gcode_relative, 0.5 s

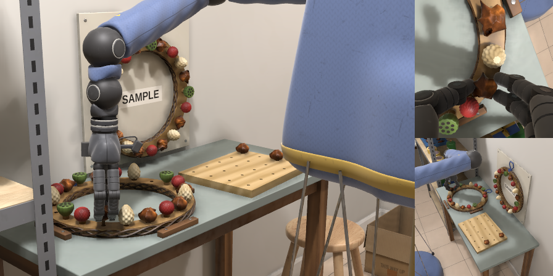R 579 245 61, -3 8 -100, -84 54 7, 28, tips 0 -25 176, 15 25 178, -15 26 177. Base. Camera -429 1027 546, 65 -72 -25, -75 -67 0

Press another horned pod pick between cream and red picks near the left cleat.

G91 G1 X-1.1 Y0.7 Z-11.2 A0.0 B0.0 C0.0 S35.0
M100 (thumb) 0.0 -19.1 5.5
M100 (index) 0.0 16.8 4.2
M100 (middle) 0.0 15.8 4.1
